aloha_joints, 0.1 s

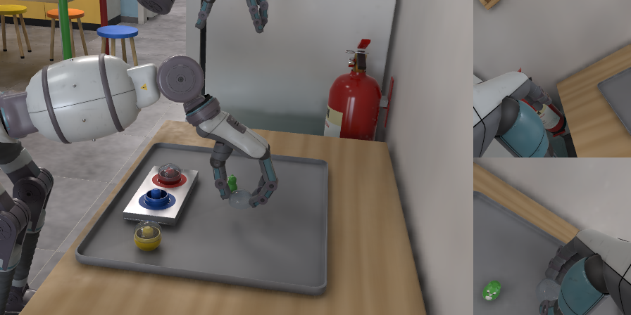R joints 32 40 -9 98 28 -68 23, 713 -443 813, 0 0 -100, 98 -17 0, 37, tips 22 29 153, 33 87 154, 9 87 154. L joints 71 21 -54 116 26 -107 60, 662 -34 1048, 0 0 -100, -100 0 0, 119, tips 21 14 152, 30 -130 154, 6 -130 154. Torso joints 510. Camera 719 -1365 1324, -2 90 -43, 100 4 5
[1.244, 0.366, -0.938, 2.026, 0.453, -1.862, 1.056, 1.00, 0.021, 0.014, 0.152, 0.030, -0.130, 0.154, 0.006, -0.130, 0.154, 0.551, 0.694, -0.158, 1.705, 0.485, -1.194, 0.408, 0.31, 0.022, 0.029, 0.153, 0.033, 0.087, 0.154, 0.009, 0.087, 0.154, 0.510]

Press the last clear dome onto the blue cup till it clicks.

[1.244, 0.366, -0.938, 2.027, 0.453, -1.863, 1.056, 1.00, 0.021, 0.014, 0.152, 0.030, -0.130, 0.154, 0.006, -0.130, 0.154, 0.470, 0.741, -0.103, 1.833, 0.513, -1.247, 0.443, 0.19, 0.022, 0.039, 0.151, 0.033, 0.082, 0.153, 0.009, 0.082, 0.153, 0.510]
